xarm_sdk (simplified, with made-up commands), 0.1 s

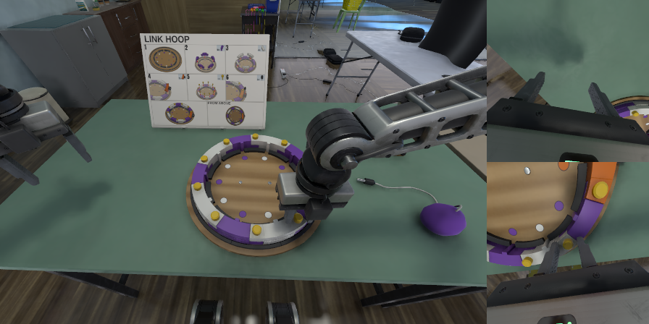R 300 -108 59, 1 0 -100, 8 -100 0, 34. L 360 391 130, 0 0 -100, 69 -72 0, 83. Base. Head 2 47. Camera 120 2 415, 68 2 -73, 3 -100 0
right.set_servo_cartesian([299.5, -107.8, 58.6, 179.9, -0.3, 4.5])
right.set_gripper_position(265)
left.set_servo_cartesian([360.4, 390.6, 130.2, -180.0, 0.3, 43.8])
left.set_gripper_position(641)
base.move(0.0, 0.0, 0.0)
head.move(1.7, 47.1)

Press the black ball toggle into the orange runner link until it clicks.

right.set_servo_cartesian([299.5, -107.8, 67.6, 179.9, -0.3, 4.4])
left.set_servo_cartesian([360.6, 390.8, 129.9, -180.0, 0.3, 43.8])
base.move(0.2, -0.1, 0.0)
head.move(1.6, 47.1)
